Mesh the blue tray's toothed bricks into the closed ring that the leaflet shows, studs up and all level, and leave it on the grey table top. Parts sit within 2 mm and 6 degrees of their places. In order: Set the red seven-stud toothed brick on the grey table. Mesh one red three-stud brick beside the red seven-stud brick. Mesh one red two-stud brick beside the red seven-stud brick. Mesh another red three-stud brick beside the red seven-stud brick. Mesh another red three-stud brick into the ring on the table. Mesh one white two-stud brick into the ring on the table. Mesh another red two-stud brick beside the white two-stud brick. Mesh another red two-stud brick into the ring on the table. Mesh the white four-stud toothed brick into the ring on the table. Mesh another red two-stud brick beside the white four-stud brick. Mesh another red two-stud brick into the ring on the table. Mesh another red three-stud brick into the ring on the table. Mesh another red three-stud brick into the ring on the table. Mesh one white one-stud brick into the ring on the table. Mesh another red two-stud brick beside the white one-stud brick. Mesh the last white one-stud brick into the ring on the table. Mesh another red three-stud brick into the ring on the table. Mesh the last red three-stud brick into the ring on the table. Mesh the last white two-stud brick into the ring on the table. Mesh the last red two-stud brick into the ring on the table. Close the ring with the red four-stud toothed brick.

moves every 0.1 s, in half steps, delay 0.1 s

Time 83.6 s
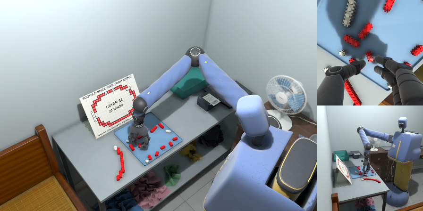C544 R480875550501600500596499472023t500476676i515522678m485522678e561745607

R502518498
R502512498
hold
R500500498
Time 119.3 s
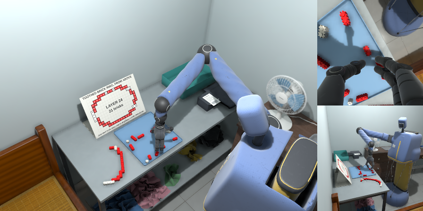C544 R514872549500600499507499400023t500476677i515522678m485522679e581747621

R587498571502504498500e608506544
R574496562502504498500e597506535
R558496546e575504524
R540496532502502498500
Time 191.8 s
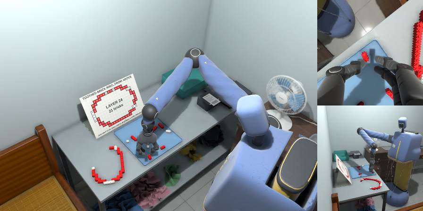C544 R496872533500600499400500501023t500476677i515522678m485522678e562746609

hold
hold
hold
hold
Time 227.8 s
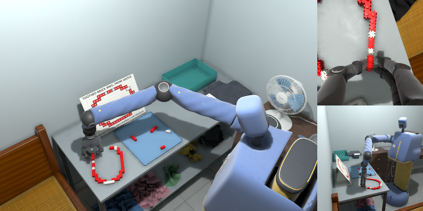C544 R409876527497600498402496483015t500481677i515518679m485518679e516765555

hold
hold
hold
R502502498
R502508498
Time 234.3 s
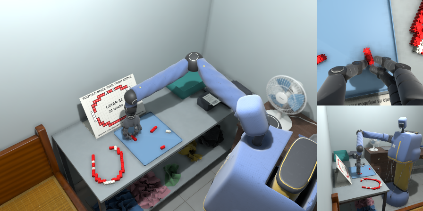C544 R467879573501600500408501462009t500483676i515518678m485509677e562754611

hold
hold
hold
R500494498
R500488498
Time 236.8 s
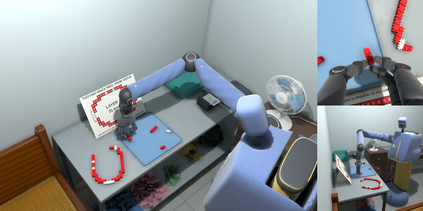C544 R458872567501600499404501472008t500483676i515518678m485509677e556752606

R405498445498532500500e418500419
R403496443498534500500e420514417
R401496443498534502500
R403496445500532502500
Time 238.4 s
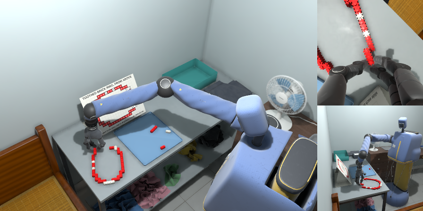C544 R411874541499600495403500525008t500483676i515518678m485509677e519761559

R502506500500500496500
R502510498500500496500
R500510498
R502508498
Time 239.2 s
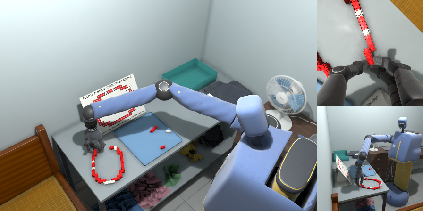C544 R411878541502600495403503525008t500483676i515518678m485509677e517764557

hold
hold
R502502498
R502506498
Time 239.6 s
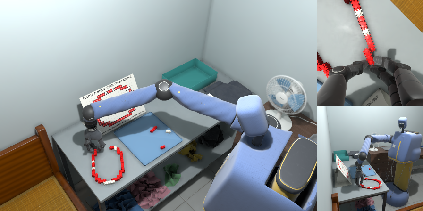C544 R411878541502600495403503525008t500483676i515518678m485509677e517764557

R502508498
R502506498
R502504498
R502502498
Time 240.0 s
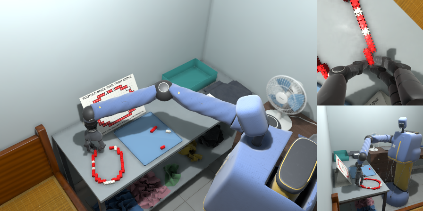C544 R411880541502600495403503525008t500483676i515518678m485509677e517765557

R502500498500496500500
R504498498500494500500
Rt500501500i500499500
R502498498502498500500t500499500i500501500m500501500
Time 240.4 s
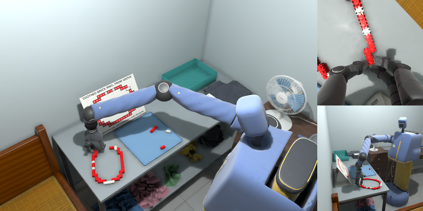C544 R411880541502600495403503522008t500483676i515518678m485509677e517765556

Rt500498500i500502500m500503500
Rt500496500i500504500m500504500
Rt500495500i500505500m500505500
Ri500503500m500509501
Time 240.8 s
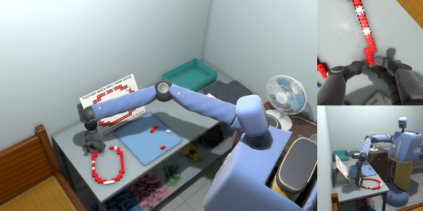C544 R411880541502600496402503522014t500480677i515521678m485512677e517765556

Ri500500499m500508501
Ri500499500m500506501
Rm500504500
Rm500504500
hold
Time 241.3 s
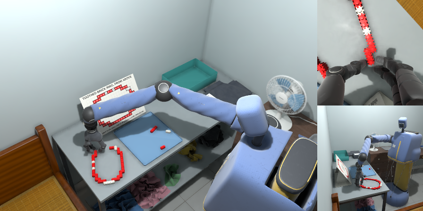C544 R411880541502600496402503522022t500477677i515522678m485520678e517765556

hold
R502488498m500501501
R502478498
R502468498
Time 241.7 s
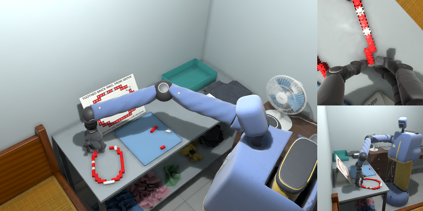C544 R411879541502600496402503522023t500477677i515522678m485523678e517765556

R506464499500498500500m500499500
R521472506500494500500
R542484515500488500500
R569490526500480500500e542468572
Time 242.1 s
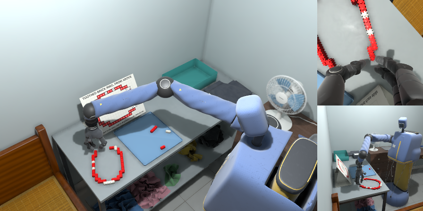C544 R414873542502600496402503519023t500477677i515522678m485522678e519761558

R590490534500474500500
R607492538500468500500
R611496540500466500500
R616500543500464498500e577468588
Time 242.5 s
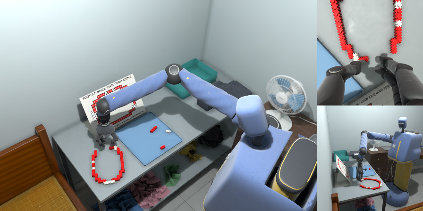C544 R433872549502600497400502499023t500477677i515522678m485522678e531752577

R616498543500464498500e578468580
R617498541500466498500e579472575
R617498541500466498500e583476573
R618498543500464498500e584476567
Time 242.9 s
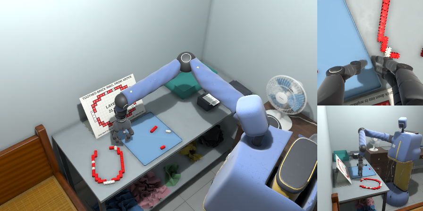C544 R460873560502600498404501471023t500477677i515522678m485522678e553743600

R614498543500464498500e583474559
R614500543500466500500e587480558
R616498543500466500500e591482556
R618498543500466498500e593484552
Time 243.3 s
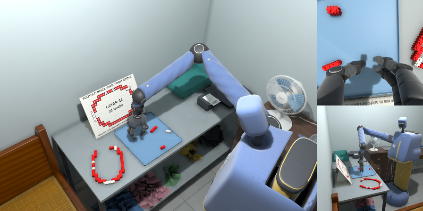C544 R481873569501600499413500451023t500477677i515522678m485522678e567739610

R615496541500464498500e594484548
R615496541502464498500e598484545
R613496541502466500500e599488541
R603496538500470500500e599502541
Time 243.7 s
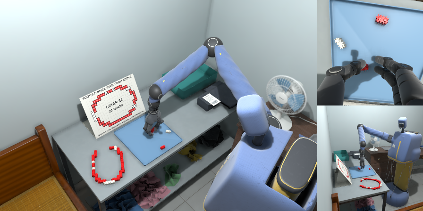C544 R505872579501600500429501430023t500477677i515522678m485522678e588734621

R586496532500474498500e592530544
R565498523500480498500e570534534
R548498517500486498500
R523496507
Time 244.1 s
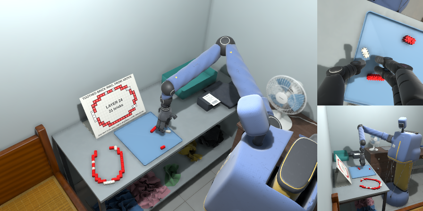C544 R522872585500600499442499418023t500477677i515522678m485522678e608737629

R508496499
hold
hold
R500508500
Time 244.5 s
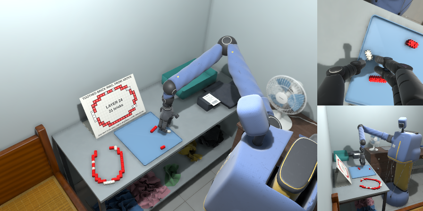C544 R524872586501600499443500417023t500477677i515522678m485522678e611737630

R500520500
R500526500
R500524498
R502520498
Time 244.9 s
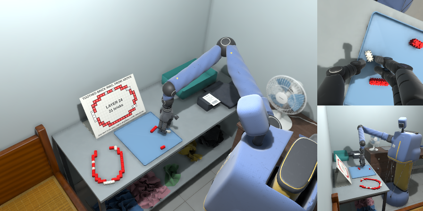C544 R524877586501600499443500418023t500477677i515522678m485522678e609741631

R502512498
R500504498
hold
hold
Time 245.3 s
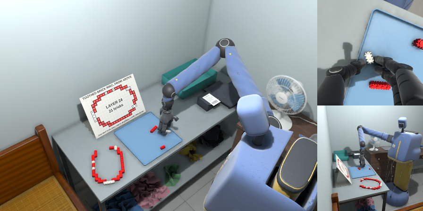C544 R524879586501600499443500418023t500477677i515522678m485522678e609742631

Rt500504500i500495500m500495500
Rt500505500
Rt500505500i500494500m500494500
Rt500505500i500494500m500494500
Rt500501500i500499500m500494500
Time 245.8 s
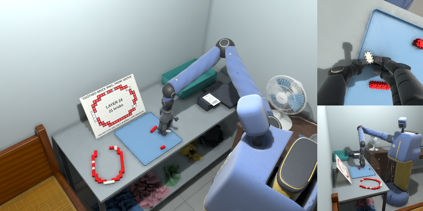C544 R524879586501600499443500418014t500481677i515518678m485518678e609742631

Rm500494500
Rt500499499m500494499
Rm500494499
Rt500504499i500496499m500499499
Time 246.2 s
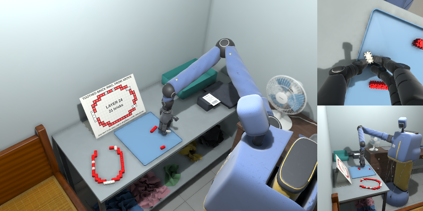C544 R524879586501600499443500418010t500481677i515518679m485510678e609742631

hold
hold
hold
hold
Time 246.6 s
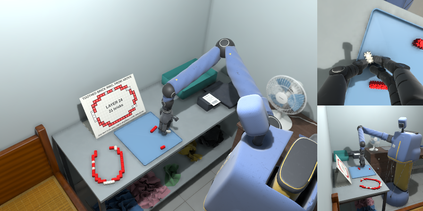C544 R524879586501600499443500418008t500483677i515517679m485509677e609742631

hold
R500496498
R500492498
R500486498
R502476496e506486497
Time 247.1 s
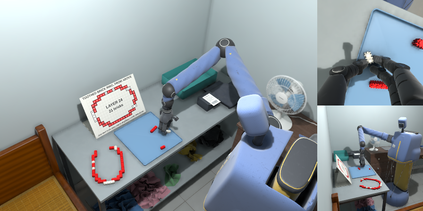C544 R524879586501600499443500418008t500483677i515518679m485510677e609742631

R502470496
R500468498
R500474498
R500482498
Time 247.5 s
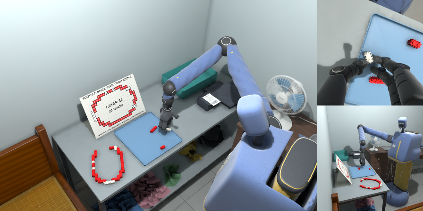C544 R524873586501600499443500418008t500483677i515518679m485510677e610739630

hold
hold
hold
R479498490502506500500
R454498481502514500500
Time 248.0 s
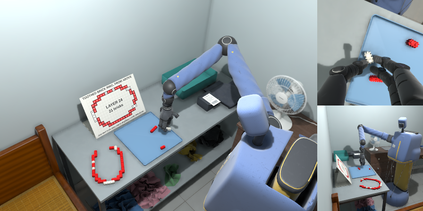C544 R524872586501600499443500418008t500483677i515518679m485510677e611738630

R424500470500524500500e425506478
R405500465500530500500e410510472
R389500458500536500500e397518466
R378498456500540502500e395520460
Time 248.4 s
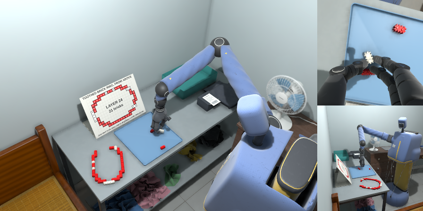C544 R510873581502600500431501427008t500483677i515518679m485510677e596738626

R376498454500540502500e394522454
R376496454500540502500e396524450
R376496454500540502500e399528447
R376496456500540502500e401528441
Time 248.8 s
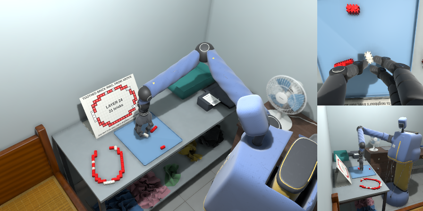C544 R484873572502600499413501450008t500483677i515518679m485510677e573742615

R376498454500540502500e404530437
R376498454500540502500e406536432
R376496454502540502500e407538426
R376496454502542504500e406536416
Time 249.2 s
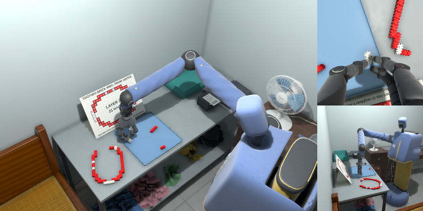C544 R455873561502600498402501481008t500483677i515518679m485510677e547749597

R376498456502542504500e409538410
R378498456500540504500e410540402
R389500460500534502500
R406504467502530502500
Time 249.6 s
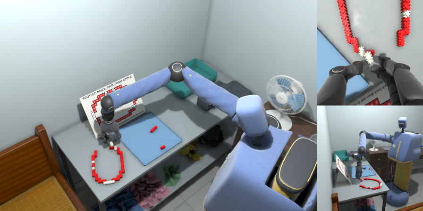C544 R432872553501600498400501507008t500483677i515518679m485510677e533754582

R429506474502524504500
R452506481502516504500
R475500491502508502500
hold
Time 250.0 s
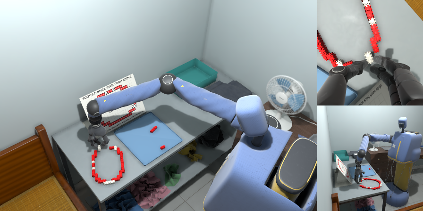C544 R415874547500600498403500525008t500483677i515518679m485510677e521762564

hold
R502498500500500502500
hold
R502504498t500502499i500495498
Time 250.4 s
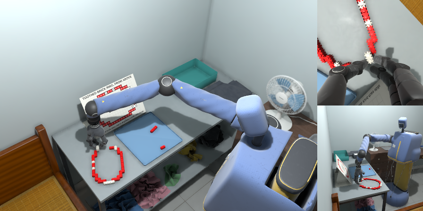C544 R414874547500600499403500526008t500483677i515518679m485510677e521762564

R502508498500502500500
R502510498
R500508498
R500508498
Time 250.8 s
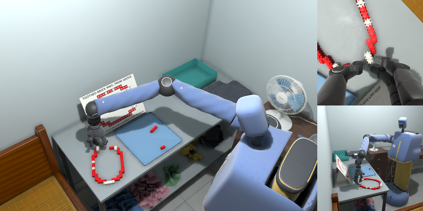C544 R414876547500600499404500527008t500482677i515517678m485510677e521763564

R502506500
R502504500
hold
hold
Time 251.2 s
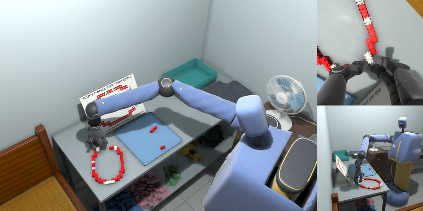C544 R414878547500600499404500527008t500482677i515517678m485510677e521765564

hold
R502502498
R502506498
R502508498
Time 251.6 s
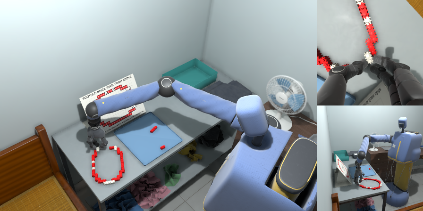C544 R414878547500600499404500527008t500482677i515517678m485510677e521765564

R502506498
R502504498
R502502498
R502500498500496500500
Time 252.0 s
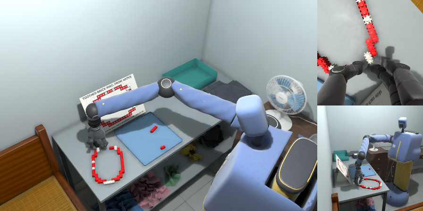C544 R414880547500600499404500527008t500482677i515517678m485510677e521766564

R502500498500494500500i500497499
Rt500501500i500499500
R500498498500498500500t500499500i500501500m500501500
Rt500498500i500502500m500503500
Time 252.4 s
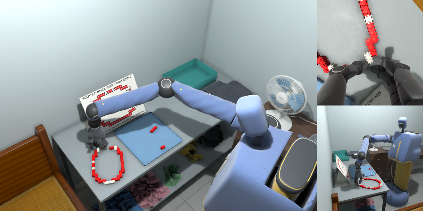C544 R414880547500600498403500524009t500482677i515517678m485510677e521766564

Rt500496500i500503500m500504500
Rt500495500i500504500m500505500
Rt500495500m500509501
hold
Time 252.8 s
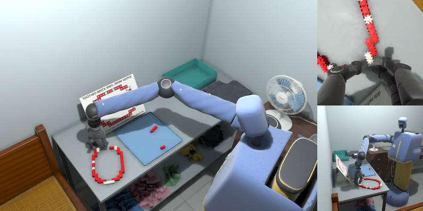C544 R414880547500600498403500524016t500479677i515520679m485513677e520766564

Rm500506501
Rm500503500
hold
Rt500501500
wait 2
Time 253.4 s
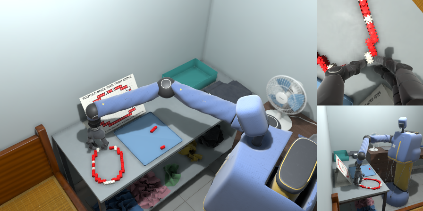C544 R414880547500600498403500524023t500476677i515522679m485521678e520766564

R502488498
R502478498
R502468498e497484490
R506464497500498500500
R524470497500488500500
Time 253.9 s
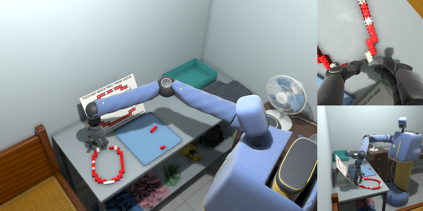C544 R414876547499600498403500523023t500476677i515522679m485521678e521762564

R548484498500474500500
R576490499500456500500
R600490498500444500500e557458576
R619494498500434498500e565452577
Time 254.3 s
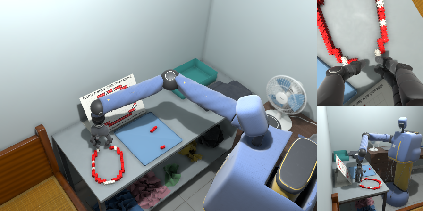C544 R423873547499600499400499506023t500476677i515522679m485522678e527757574

R629496499500428498500e569454575
R633498499500424498500e573458572
R633500499500424498500e572458564
R631498497500426498500e569458554
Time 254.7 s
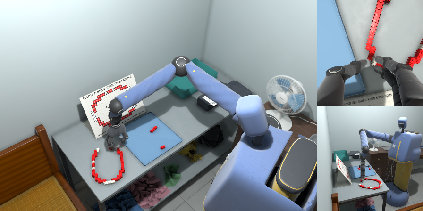C544 R449873548500600500410500457023t500476677i515522679m485522678e543746591

R631498497500426496500e568462551
R631498499500424496500e570464546
R633498499500424496500e569464542
R633498499500424498500e571466540
